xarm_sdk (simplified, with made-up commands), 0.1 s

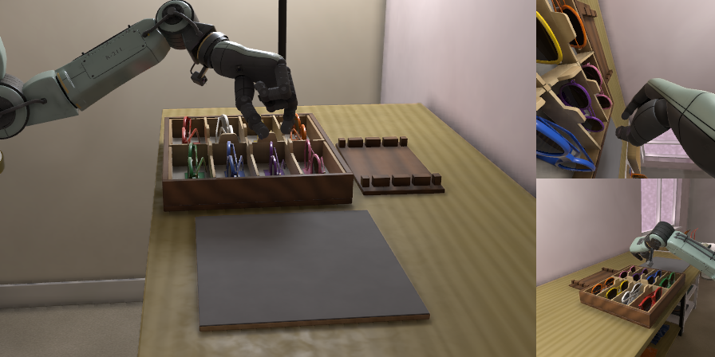R 627 -126 119, 9 -72 -69, 98 -7 20, 7, tips 20 38 149, 21 75 150, 8 52 89, -13 49 80. Base. Camera 426 -1301 467, 15 93 -35, 99 -16 0
arm.set_servo_cartesian([626.9, -126.1, 119.3, 163.9, 43.9, 74.8])
arm.set_gripper_position(51)
arm.move_thumb(19.7, 37.6, 149.0)
arm.move_index(21.3, 75.1, 150.3)
arm.move_middle(8.3, 52.1, 89.0)
arm.move_ring(-13.5, 48.6, 79.7)
base.move(0.0, 0.0, 0.0)

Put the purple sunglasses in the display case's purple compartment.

arm.set_servo_cartesian([618.1, -123.9, 125.2, 163.9, 43.9, 74.8])
arm.set_gripper_position(90)
arm.move_thumb(19.6, 33.1, 148.9)
arm.move_index(20.3, 79.6, 150.3)
arm.move_middle(8.3, 52.2, 89.2)
arm.move_ring(-13.4, 48.6, 79.8)
